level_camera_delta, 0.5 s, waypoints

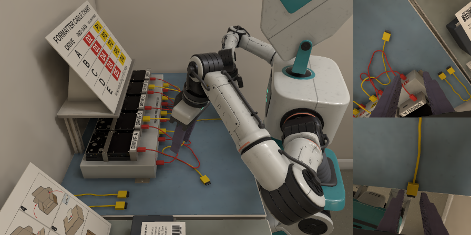R 250 676 950, 26 96 -1, 5 0 100, 32. L 4 511 569, -22 97 14, -53 0 -85, 44. Base. Camera 722, -1 60 80, 100 1 0

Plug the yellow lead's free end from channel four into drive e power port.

R500530500500502500500 L500500500 B500500500
